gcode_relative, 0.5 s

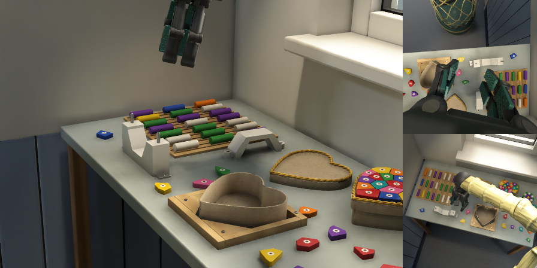R 696 -195 1035, -17 16 -97, 68 73 0, 58. Camera -123 -899 1295, 73 58 -35, 63 -78 1

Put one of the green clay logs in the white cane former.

G91 G1 X69.5 Y69.4 Z-52.2 A6.0 B5.8 C-27.4 S57.3
